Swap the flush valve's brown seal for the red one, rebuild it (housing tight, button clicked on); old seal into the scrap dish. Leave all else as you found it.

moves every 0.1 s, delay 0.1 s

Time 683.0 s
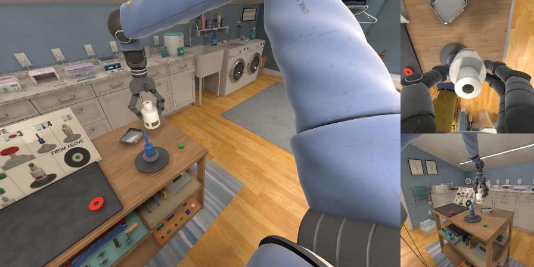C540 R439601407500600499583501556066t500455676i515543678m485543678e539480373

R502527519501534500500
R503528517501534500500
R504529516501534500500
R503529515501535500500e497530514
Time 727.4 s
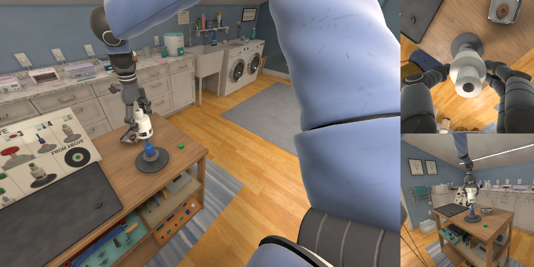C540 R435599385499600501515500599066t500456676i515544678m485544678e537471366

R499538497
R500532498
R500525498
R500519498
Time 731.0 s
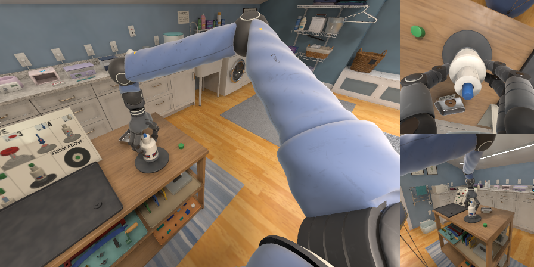C540 R435633385501600499441499419066t500455676i515543678m485543678e538519390

R500500496500549500500e505515504
R500500496499549500500e504516504
R500500496499549500500e504516504
R500500496500548500500e501503501
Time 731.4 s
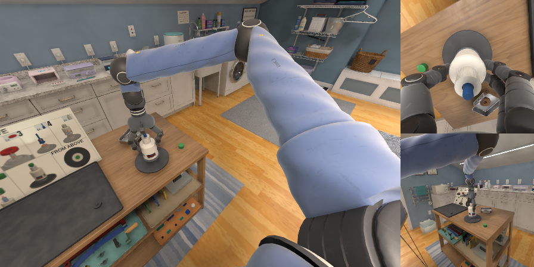C540 R435633385499600499402499479065t500455676i515543678m485543678e540524391

R500500496500547500500e500496499
R499501496500545500500t500525494i500480496m500481496e500497499
R499501496500540500500t500509499i500493499m500493499e500500500
R499500496500531500500t500499500i500501500m500501500e499501500
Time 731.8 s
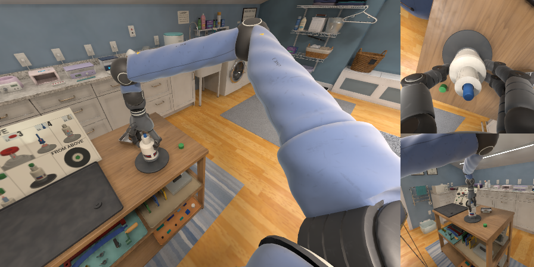C540 R435633385499600500410499544066t500455676i515543678m485543678e540523391

R499500497499506500500t500498500i500502500m500501500e500501500
R499500497499481500500t500496500i500502500m500502500
R500500498500463500500t500496500i500503500m500503500
R500499499500455500500t500494500i500505500m500505500e498491498
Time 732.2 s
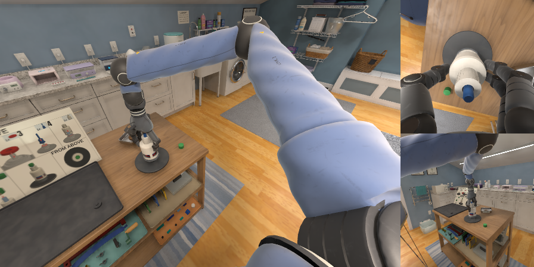C540 R435633384499600499409499542072t500452676i515546678m485547678e540522391

R500499499500452500500t500497500
R500498499500452500500m500502500e495487496
R499499499500452500500
R499498500500451500500
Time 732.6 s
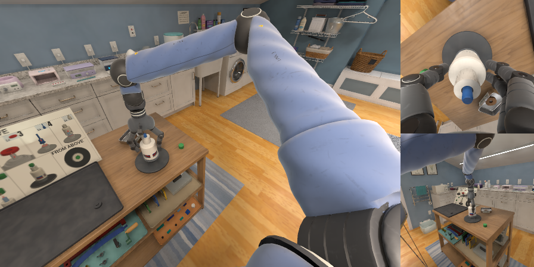C540 R435634384500600499404499473080t500448676i515550678m485551678e538517389

R499498500500451500500e495489496
R500498499500452500500
R500498498500452500500e494487495
R499499499500451500500
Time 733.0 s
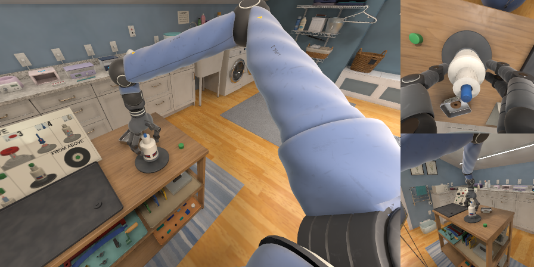C540 R435633385501600499446499416080t500448676i515550678m485551678e536511387

R499498499500450500500e492486494
R499499499500450500500
R499498499500450500500e493485493
R499499498499450500500
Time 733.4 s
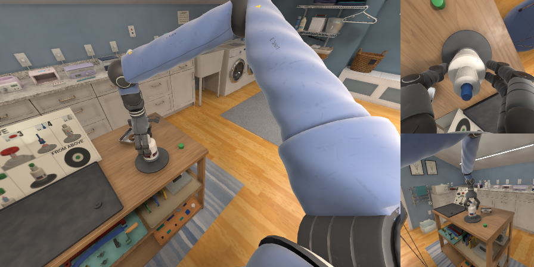C540 R434634385501600499517499402080t500448676i515550678m485551678e534505385

R500498498500450500500
R500499499500450500500e494486493
R499498499500449500500
R499498498500450500500t500504500i500496500m500496500
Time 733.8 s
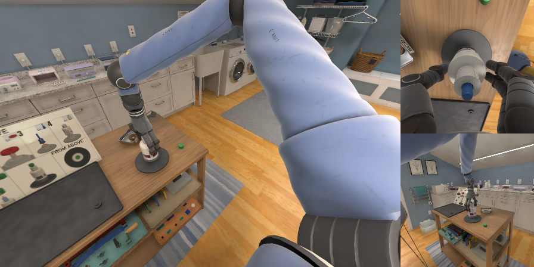C540 R434633385502600500580499440080t500448676i515550678m485551678e530498381

R500498498500457500500t500512500i500488500m500488500e496488494
R500499499500469501500t500512500i500488500m500488500
R500499499500494500500t500503500i500498500m500498500
R500499499500520500500t500513498i500490499m500493499
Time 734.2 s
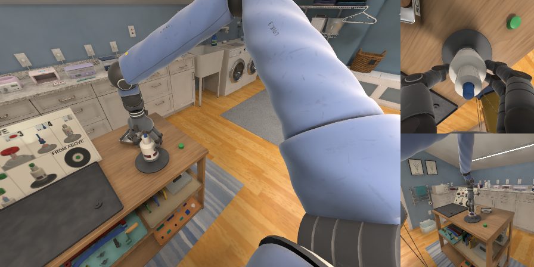C540 R435634385501600501599499490068t500454677i515545678m485543678e528492379

R499499499500538500500t500526494i500481497m500484497e504514507
R500499499500547500500t500532491i500476495m500478495
R500499499500551500500e505518509
R501499499500551500500t500534491i500473494m500476495
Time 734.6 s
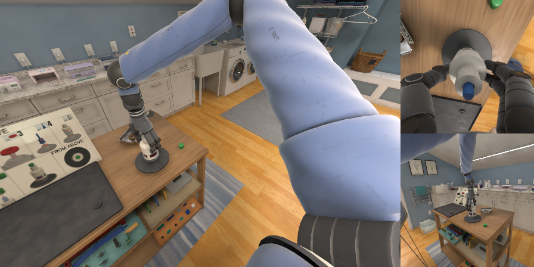C540 R434633385501600500578499438066t500455676i515544678m485542678e530496381

R501499498501551500500
R501499498501551499500e505518508
R501499498500551499500
R501499497500550500500e507518508
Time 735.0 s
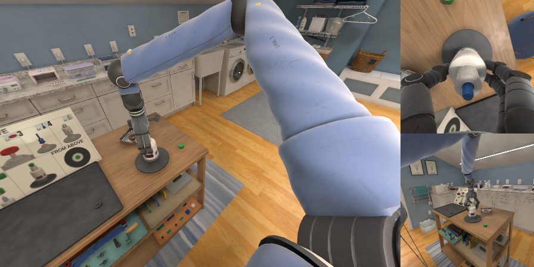C540 R434633385501600499514499401066t500455676i515544678m485542678e533503384

R502499497500550500500
R502499497500550499500e506517507
R501499497500549499500
R501499496501548499500e504514505
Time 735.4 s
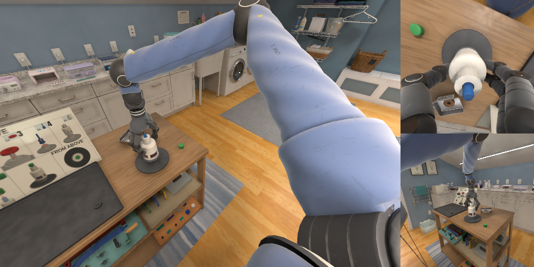C540 R435634385501600498443499418066t500455676i515544678m485542678e536510387

R501499496501548500500e505514505
R500499496500548500500e504516505
R500499496500548500500e503516505
R500499495500548499500e501514504
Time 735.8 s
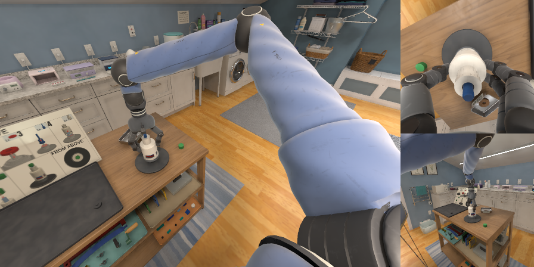C540 R435634385499600498403499476066t500455676i515544678m485542678e539516389

R499499495500548499500e501515504
R499499495500547500500t500526494i500480496m500482496e501512503
R499499496500542500500t500509499i500493499m500494499e497493498
R498499496500534499500t500499500i500501500m500501500e492477493
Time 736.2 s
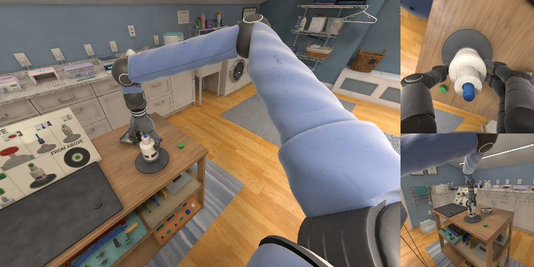C540 R435634385498600499410499544066t500455676i515544678m485542678e540521390

R498499496500520499500t500498500i500502500m500502500e493481494
Rt500497500i500503500m500503500e497494498
Rt500497500i500504500m500503500
Rt500495500i500505500m500506500
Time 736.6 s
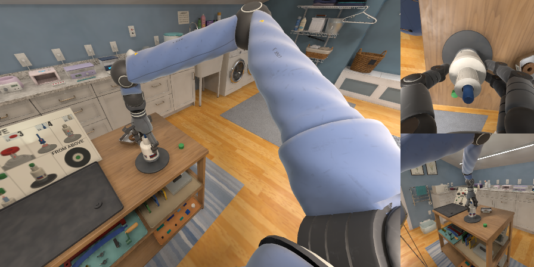C540 R435634384499600500424499565073t500451676i515547678m485546678e538514389

Rt500497500
Ri500502500m500503500
R499498499500493500500
R499499499500480500500
